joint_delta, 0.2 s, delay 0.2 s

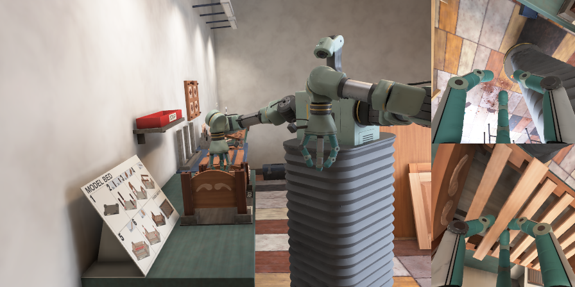R joints 44 72 -39 128 -139 126 137, 352 -360 120, 0 5 -100, 67 75 4, 20, tips 0 -23 147, 12 10 144, -12 10 144. L joints 97 49 -74 125 -119 126 -46, 388 205 254, 1 -6 -100, 18 -98 6, 38, tips 0 28 147, 23 -13 147, -23 -13 146. Torso joints 351. Base. Camera 1166 827 506, -55 -82 -17, -82 57 -8

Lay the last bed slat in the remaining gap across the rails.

R486497499497495486505485t500509497i496495498m504495498 L500500500500500500500501t500500500i500500500m500500500 B500500500
